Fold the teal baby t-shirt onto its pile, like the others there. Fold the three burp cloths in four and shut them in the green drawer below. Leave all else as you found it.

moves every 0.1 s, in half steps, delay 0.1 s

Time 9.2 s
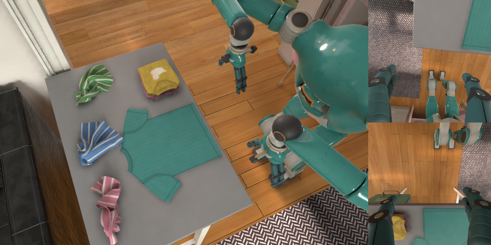C560 R550721430500600499547499412126t500425646i512574647m488574647e538676503 L568718337499600500454500589126t500575645i512426647m488426647e626670293

hold
B503498499
B511493498
B522486497
B532479495
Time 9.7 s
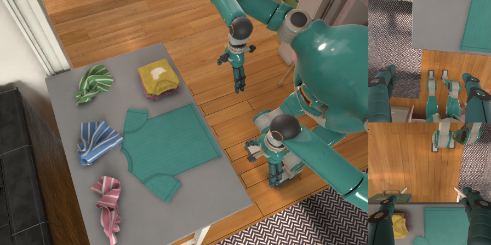C560 R545721431500600500546500411126t500425646i512574647m488574647e533676504 L563717338499600500454499589126t500575645i512426647m488426647e620670293

B541473493
B547468492
B551466491
B551466491
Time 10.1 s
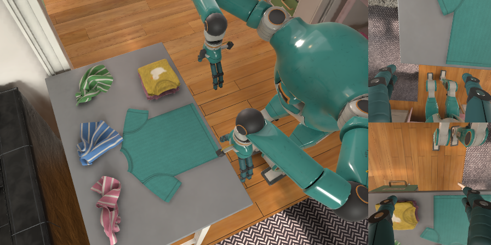C560 R522721437500600499544499410126t500425646i512574647m488574647e512676509 L537718343499600500456500590126t500575645i512426647m488426647e594670297

B550467491
B546469492
B540473493
B532479495
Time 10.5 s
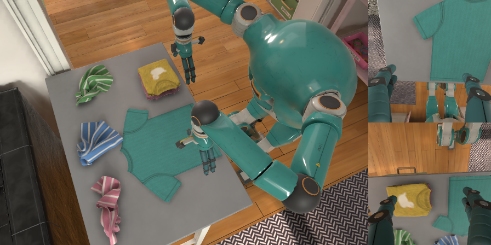C560 R498721443500600499542499409126t500425646i512574647m488574647e490676516 L511718349499600500458500591126t500575645i512426647m488426647e567670301

B522485496
B511492498
hold
hold
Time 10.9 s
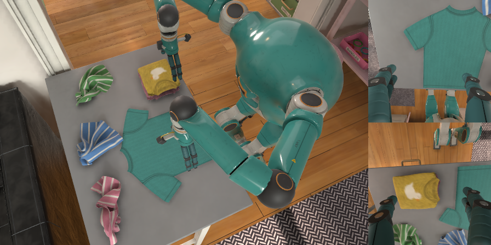C560 R491721445501600499541499409126t500425646i512574647m488574647e483676518 L503718351500600500459500591126t500575645i512426647m488426647e559670303

hold
hold
hold
hold
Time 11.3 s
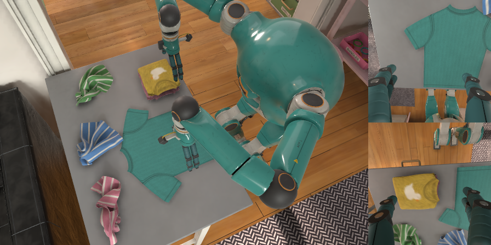C560 R491721445500600499541499409126t500425646i512574647m488574647e484676518 L504718351499600500459500591126t500575645i512426647m488426647e559670303

R501500498t500501500i500499500m500499500 Lt500499500i500501500m500501500
R504500491t500509500i500491500m500491500 L497502497t500491500i500509500m500509500
R511502482t500512500i500488500m500488500 L492504492t500488500i500512500m500512500
R517502467t500511499i500489499m500489499 L487506486t500489500i500511500m500511500
R522504456t500508499i500490499m500490499 L484508483t500492500i500511500m500511500
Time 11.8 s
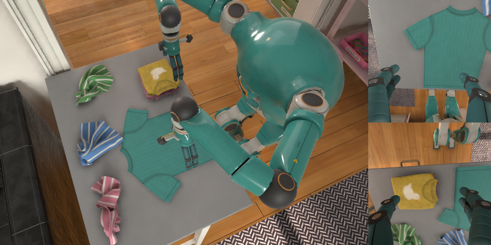C560 R493721442500600500541499409111t500435646i512563647m488563647e481677513 L503718350499600500459500591111t500565646i512437647m488437647e559671303

R526506449t500506500i500489500m500489500 L480510480t500494500i500511500m500511500
R528506448t500506500i500488500m500488500 L481510478t500494500i500511500m500511500
R529508446t500506500i500488500m500488500 L481510478t500494500i500511500m500511500
R529508446t500507500i500488500m500488500 L482512481t500493500i500511500m500511500
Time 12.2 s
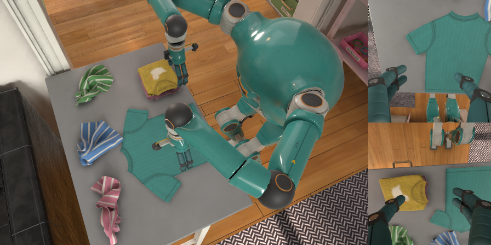C560 R498723431500600500541500409088t500444646i512549647m488549647e475679499 L499720345499600500459500591090t500556646i512450647m488450647e558673303

R528510448t500508500i500488500m500488500 L482514481t500492500i500511500m500511500
R528510448t500509500i500488500m500488500e489498431 L482514481t500492500i500512500m500512500
R526512447t500509500i500488500m500488500 L484514481500500500500t500491500i500512500m500512500
R526512447t500509500i500488500m500488500 L486514482t500491500i500512500m500512500
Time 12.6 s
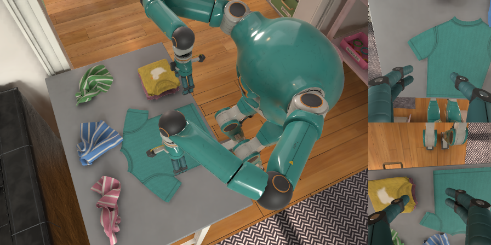C560 R505725418500600500541500409061t500455646i512533647m488533647e472679484 L495723341500600500459500591064t500546646i512465647m488465647e557674303

R528512449500500500500t500509500i500495500m500495500 L486516484t500491500i500505500m500505500
R528512449t500512500i500495500m500495500 L486516484t500489500i500506500m500506500
R526514449t500512500 L490516485t500488500
R526514449t500502500 L491516485t500498499i500502499m500502499
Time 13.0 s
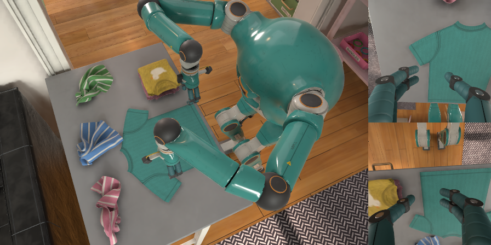C560 R510727409500600500541500409043t500466646i512527647m488527647e472681469 L492726338500600500459500591046t500535646i512472647m488472647e557676303

R528514449t500509498i500491498m500491498 L491516485t500493498i500507498m500507498
R526514449t500502500i500499500m500499500 L491518487t500495500i500501500m500501500
R525514451t500511498i500494499m500494499 L493518488t500493499i500504500m500504500
R525518451t500501501i500504501m500504501 L493520488t500486497i500509498m500509498
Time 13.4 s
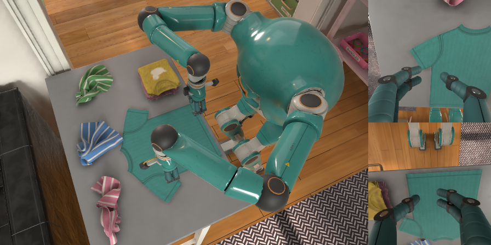C560 R516730398501600500541500409031t500473645i512522646m488522646e474683456 L490730335500600500459500591034t500527645i512476646m488476646e557678302

R525520451499500502500 L495520486t500499500i500498500m500498500
R525520451t500497501 L495522488t500503501
R525522451e520502449 L495522486
R523522450 L495524488
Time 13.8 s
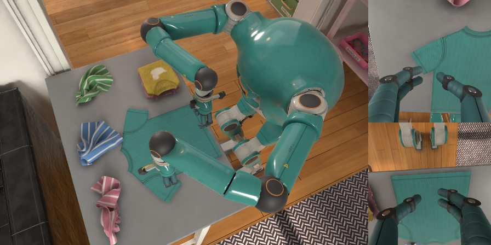C560 R521735387500600501541501409033t500474646i512525647m488525647e477684445 L489734332500600500459500591031t500524645i512476646m488476646e557680302

R523524450 L497524489
R523524450 L496526491
R523526450 L497526489
R523526452 L498528491
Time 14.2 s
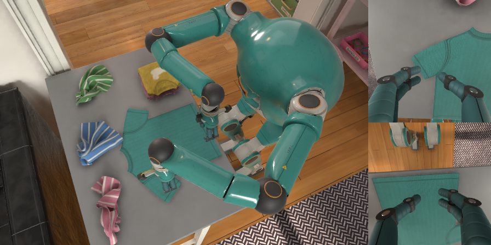C560 R526740376500600501541501409034t500474646i512525647m488525647e483687434 L488740330500600500459500591034t500526645i512475646m488475646e557683302

R521526458 L500524492
R518524461 L500522492
R514516471 L500518494
R509510482 L501512496
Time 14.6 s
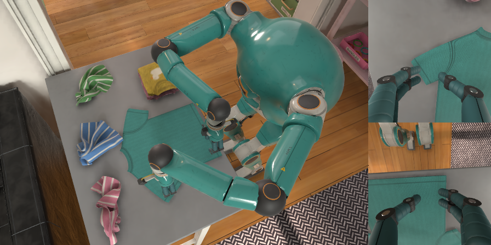C560 R531745367500600501541501409034t500474646i512525647m488525647e488690427 L488745328500600500459500591034t500526645i512475646m488475646e557685301

R504504493 L500504500
R501502498
hold
hold
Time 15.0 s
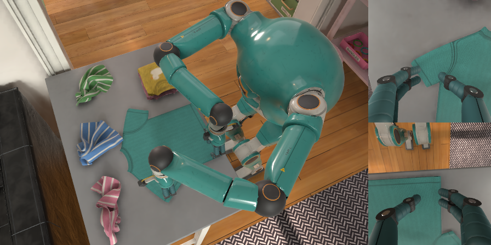C560 R531746366500600500541500409034t500474646i512525647m488525647e488690426 L488746327500600500459500591034t500526645i512475646m488475646e557685301

R500504500 L500504500
R500510500 L501510498
R500516500 L501518498
R500520500 L501522498e502502499
